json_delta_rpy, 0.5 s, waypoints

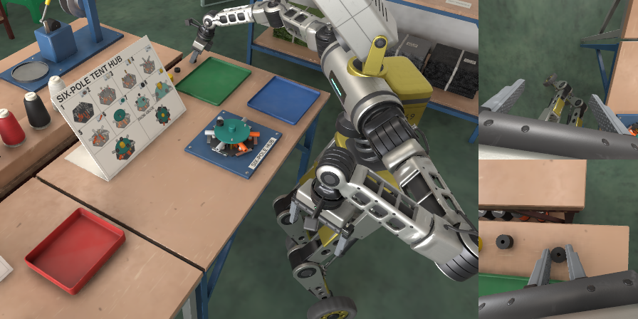R 439 -703 20, 37 -17 -91, -42 -91 0, 25. L 271 377 240, 0 0 -100, 60 -80 0, 110. Base. Camera 558 859 997, -15 -68 -71, -98 18 4

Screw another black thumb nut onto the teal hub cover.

{"right": {"position": {"x": -0.1, "y": 0.0, "z": 19.2}, "grip": 0.00}, "left": {"position": {"x": -0.4, "y": 0.3, "z": -0.2}}}
